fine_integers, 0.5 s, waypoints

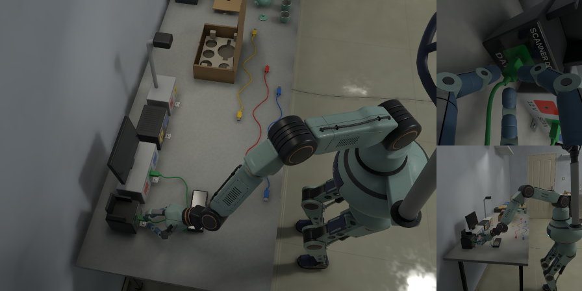R 708 255 57, 86 -8 -50, 18 -88 44, 23, tips 0 -20 146, 16 10 146, -17 10 147. Base. Camera 446 743 1338, 4 -53 -85, -100 -9 1
70767,25493,5695,24246,5520,13623,2281,0,-1955,14609,1626,968,14624,-1709,988,14651,0,0,0

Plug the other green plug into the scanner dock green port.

70930,25519,5712,24243,5521,13625,929,0,-1279,14612,1022,640,14632,-1029,536,14664,24,-1,-4
